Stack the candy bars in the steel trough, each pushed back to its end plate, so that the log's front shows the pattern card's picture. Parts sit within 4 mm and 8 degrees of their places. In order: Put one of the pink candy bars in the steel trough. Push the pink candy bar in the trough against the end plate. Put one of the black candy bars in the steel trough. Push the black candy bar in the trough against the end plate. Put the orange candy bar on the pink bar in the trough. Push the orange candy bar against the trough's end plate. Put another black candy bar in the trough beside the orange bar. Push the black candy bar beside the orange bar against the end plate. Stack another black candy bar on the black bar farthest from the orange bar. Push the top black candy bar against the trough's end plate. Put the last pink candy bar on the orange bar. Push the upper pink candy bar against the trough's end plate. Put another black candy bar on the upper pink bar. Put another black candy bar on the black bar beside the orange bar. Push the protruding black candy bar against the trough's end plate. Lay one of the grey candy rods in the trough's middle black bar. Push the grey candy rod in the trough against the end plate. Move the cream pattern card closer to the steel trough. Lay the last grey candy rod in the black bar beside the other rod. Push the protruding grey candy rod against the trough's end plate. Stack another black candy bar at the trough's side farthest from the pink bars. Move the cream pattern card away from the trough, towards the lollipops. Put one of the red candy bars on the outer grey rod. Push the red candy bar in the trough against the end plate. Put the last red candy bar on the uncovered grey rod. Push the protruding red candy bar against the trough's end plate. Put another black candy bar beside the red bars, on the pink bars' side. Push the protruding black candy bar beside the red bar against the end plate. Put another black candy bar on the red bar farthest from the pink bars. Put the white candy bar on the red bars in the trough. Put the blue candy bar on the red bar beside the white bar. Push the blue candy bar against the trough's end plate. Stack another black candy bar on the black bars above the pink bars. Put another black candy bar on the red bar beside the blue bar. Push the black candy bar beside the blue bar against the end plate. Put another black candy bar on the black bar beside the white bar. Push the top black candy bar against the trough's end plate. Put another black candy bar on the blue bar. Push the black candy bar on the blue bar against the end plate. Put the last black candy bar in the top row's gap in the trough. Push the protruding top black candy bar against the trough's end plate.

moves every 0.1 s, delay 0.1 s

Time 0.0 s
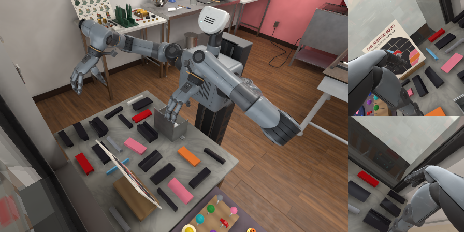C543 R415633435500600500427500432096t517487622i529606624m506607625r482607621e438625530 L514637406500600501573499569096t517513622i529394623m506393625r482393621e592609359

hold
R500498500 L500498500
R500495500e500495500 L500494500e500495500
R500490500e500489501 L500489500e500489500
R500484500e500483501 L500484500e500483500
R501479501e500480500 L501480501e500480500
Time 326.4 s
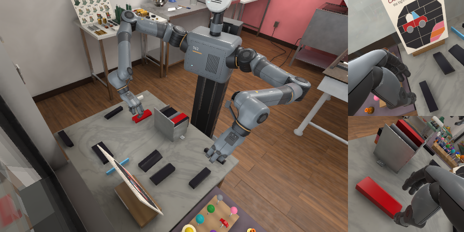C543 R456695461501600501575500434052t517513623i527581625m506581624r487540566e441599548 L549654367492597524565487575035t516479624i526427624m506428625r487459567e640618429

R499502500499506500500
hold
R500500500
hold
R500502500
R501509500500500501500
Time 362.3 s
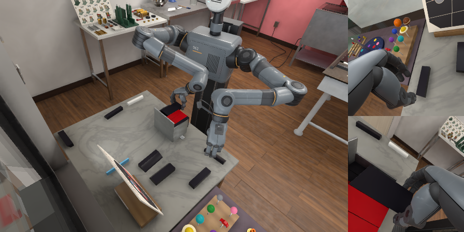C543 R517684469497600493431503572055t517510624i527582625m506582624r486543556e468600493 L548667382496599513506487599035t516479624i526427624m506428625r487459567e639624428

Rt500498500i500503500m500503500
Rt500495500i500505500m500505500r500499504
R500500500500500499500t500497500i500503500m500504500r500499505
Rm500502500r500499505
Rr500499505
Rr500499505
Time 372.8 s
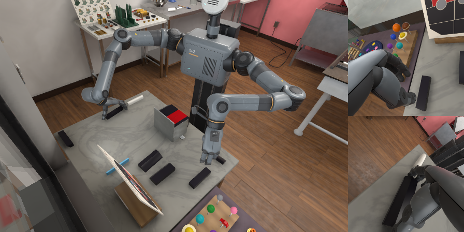C543 R420709473508599494562500578096t517474616i531619615m506619618r481616616e436615521 L542667373496599513507487599035t516479624i526427624m506428625r487459567e633624419

Rt500502501i500501500m500495504r501495503
Rm500495503r501494503
Rt500497498i500497501m500499500r500497502
Rt499505503i499491504m500497500
Rt499515507i499486506m500494501
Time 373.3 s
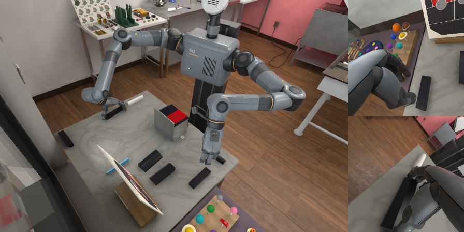C543 R420709473508599494562500578096t517475616i530617617m506614621r482610620e436615521 L542667373496599513507487599035t516479624i526427624m506428625r487459567e633624419

Rt500523508i499484506m500491502r500499500
Ri499485505
Rt501528506i498479508m500485505r501494501
Rt501527506r501493501
hold
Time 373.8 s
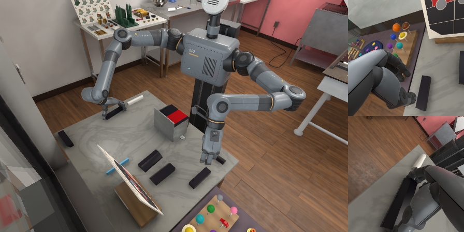C543 R420708473508599494562500578096t516479618i530614620m506612622r482606620e436615521 L542667373496599513507487599035t516479624i526427624m506428625r487459567e633624419

R501500500t501524506i498477508m500485503
R501493500499501501500
R501485499499504501500e499489505
R502486499499509500500e500488506
R503491499500513500500e499495506
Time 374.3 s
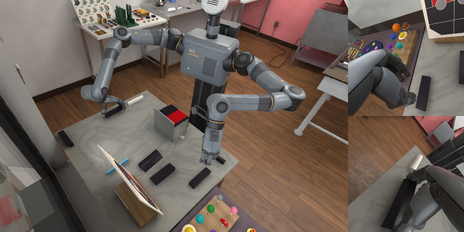C543 R421704473508599493565500576096t517480618i530614620m506612624r482602621e436612522 L542667373496599513507487599035t516479624i526427624m506428625r487459567e633624419

R504493498500517500500e498497507
R505493496500519500500i498478507m500486502
R506492495500519500500
R507491494499519500500
R507491493499519501500i498476507
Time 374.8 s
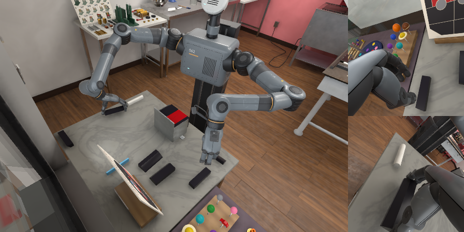C543 R423701471504600491587501550096t517481619i530615619m506613623r482602621e435610527 L542667373496599513507487599035t516479624i526427624m506428625r487459567e633624419

R508490492500519501500
R509490491500519500500
R510489490499519500500e500491510
R511489490499519501500e501488510
R512488489499519502500
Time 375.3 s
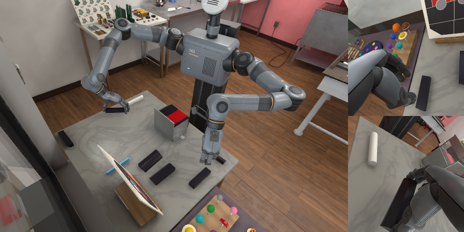C543 R428695465499599490599503515096t517481619i530615619m506613623r482602621e434606533 L542667373496599513507487599035t516479624i526427624m506428625r487459567e633624419

R513488488499519501500
R513488487499518501500
R514488486499518501500
R515487486498519501500
R516487486498519501500
